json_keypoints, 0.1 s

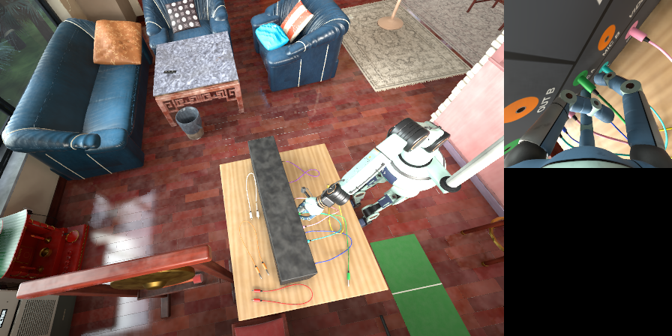R 707 124 140, 57 -13 -81, -82 2 -58, 27, tips 0 28 102, 19 9 147, -15 4 148. Base. Camera 941 456 1254, -6 -51 -86, -96 27 -9
{"arm": {"points": [638.0, 139.3, 236.8, 725.7, 123.2, 153.1, 687.4, 124.0, 126.0], "thumb": [0.0, 28.0, 101.9], "index": [18.7, 8.7, 146.8], "middle": [-15.2, 4.5, 148.0]}, "base": [0.0, 0.0, 0.000]}

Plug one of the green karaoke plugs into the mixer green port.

{"arm": {"points": [637.8, 139.2, 237.0, 717.8, 123.3, 148.0, 695.5, 123.8, 132.1], "thumb": [0.0, 27.8, 101.6], "index": [12.9, 6.3, 146.7], "middle": [-7.1, 3.6, 147.0]}, "base": [-0.3, 0.1, 0.000]}
